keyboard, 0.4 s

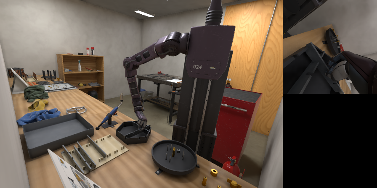R 19 467 790, -22 91 -35, 66 -12 -74, 0, tips 13 34 104, 21 44 105, 5 45 105, -8 33 50, -17 32 45. Base. Camera 521, 2 27 96, 100 -6 0

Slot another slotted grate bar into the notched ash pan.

> f10
